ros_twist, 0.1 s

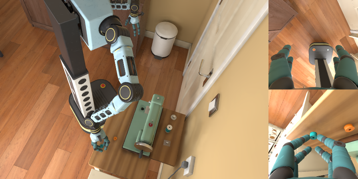R -201 -531 42, -4 -53 -85, 100 -8 0, 16, tips 18 -15 131, 19 17 131, -19 12 130, -19 -12 129. L 436 136 120, 0 0 -100, 0 -100 0, 112, tips 19 66 131, 19 -66 131, -19 -66 131, -19 66 131. Base. Camera -312 -855 1308, 33 38 -86, 83 -54 8

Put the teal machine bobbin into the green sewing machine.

right_twist: {linear: {x: 0.205, y: 0.049, z: 0.070}, angular: {x: 0.01, y: 0.02, z: 0.43}}
right_gripper: {position: 0.001}
right_thumb: {thumb_x: 0.000, thumb_y: 0.000, thumb_z: 0.000}
right_index: {index_x: 0.000, index_y: 0.000, index_z: 0.000}
right_middle: {middle_x: 0.000, middle_y: 0.000, middle_z: 0.000}
right_ring: {ring_x: 0.000, ring_y: 0.000, ring_z: 0.000}
left_twist: {linear: {x: 0.000, y: 0.000, z: 0.000}, angular: {x: 0.00, y: 0.00, z: 0.00}}
left_gripper: {position: 0.112}
left_thumb: {thumb_x: 0.000, thumb_y: 0.000, thumb_z: 0.000}
left_index: {index_x: 0.000, index_y: 0.000, index_z: 0.000}
left_middle: {middle_x: 0.000, middle_y: 0.000, middle_z: 0.000}
left_ring: {ring_x: 0.000, ring_y: 0.000, ring_z: 0.000}
cmd_vel: {linear: {x: 0.000, y: 0.000}, angular: {z: 0.00}}
